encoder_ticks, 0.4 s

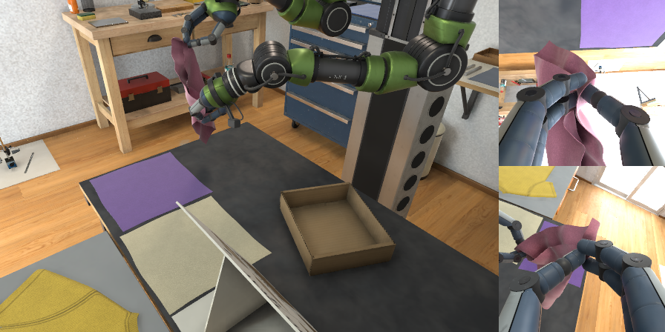R joints 13 -14 135 44 -98 41, 490 -195 361, 82 10 -56, 37 -85 38, 0, tips 0 -5 143, 12 4 145, -12 7 146. L joints -26 -1 98 10 -36 -141, 518 -87 214, 13 -67 -73, 99 6 12, 0, tips 0 5 145, 12 -3 147, -12 -4 147. Torso joints 820. Base. Camera 826 645 617, -43 -70 -58, -86 51 1
2191,1887,3588,2552,931,2512,0,0,-5,143,12,4,145,-12,7,146,1755,2034,3162,2164,1638,439,0,0,5,145,12,-3,147,-12,-4,147,820,0,0,2048

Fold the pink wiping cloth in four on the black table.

2230,1896,3557,2628,1004,2668,0,0,-1,141,12,2,144,-12,2,144,1740,2034,3213,2066,1589,479,0,0,-16,134,12,13,138,-12,13,139,820,0,0,2048
